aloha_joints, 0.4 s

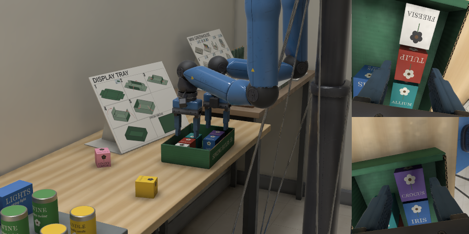R joints -44 -12 112 0 -100 -47, 282 -21 81, 0 0 -100, -100 -2 0, 58. L joints -22 -11 112 0 -100 -66, 346 110 82, 0 0 -100, 100 4 0, 58. Torso joints 782. Base. Camera -356 1760 653, 40 -88 -27, -91 -41 0
[-0.382, -0.194, 1.950, -0.006, -1.752, -1.154, 0.61, -0.768, -0.210, 1.961, 0.001, -1.748, -0.821, 0.61, 0.782, 0.000, 0.000, 0.000]

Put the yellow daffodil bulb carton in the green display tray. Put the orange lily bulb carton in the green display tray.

[-0.086, -0.262, 2.078, -0.003, -1.810, -1.051, 0.61, -0.459, -0.303, 2.114, -0.035, -1.754, -0.894, 0.61, 0.782, 0.000, 0.000, 0.000]
